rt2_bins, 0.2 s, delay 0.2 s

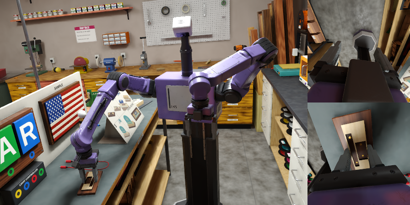R 614 -300 27, 0 0 -100, 42 -91 0, 46. L 453 191 240, 0 0 -100, 0 -100 0, 94. Base. Camera 1384 484 718, -84 -45 -32, -44 89 -10

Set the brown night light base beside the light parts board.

0 123 128 163 128 128 128 157 128 128 128 128 128 128 0 128 128 128
